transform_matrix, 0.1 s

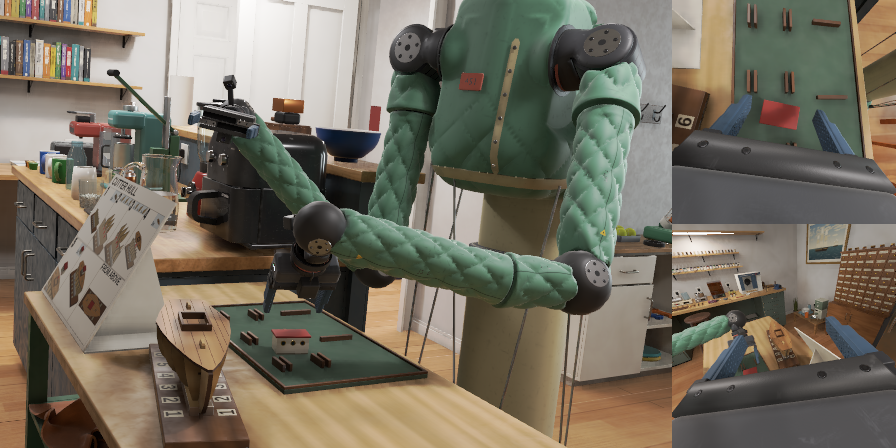R 680 -309 395, 78 63 -7, 63 -76 15, 110. L 740 -17 96, -34 -51 -79, -84 55 0, 86. Base. Camera 1767 903 466, -77 -62 -15, -64 76 9
right matrix: -0.038 0.630 0.776 0.680 0.161 -0.763 0.626 -0.309 0.986 0.149 -0.072 0.395; gripper: 0.110
left matrix: -0.430 -0.837 -0.339 0.740 -0.661 0.547 -0.514 -0.017 0.615 0.003 -0.788 0.096; gripper: 0.086
base: 0.000 0.000 0.000

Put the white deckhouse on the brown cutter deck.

right matrix: -0.038 0.629 0.776 0.680 0.162 -0.763 0.626 -0.309 0.986 0.149 -0.073 0.395
left matrix: -0.430 -0.837 -0.339 0.740 -0.661 0.547 -0.513 -0.017 0.615 0.003 -0.789 0.093
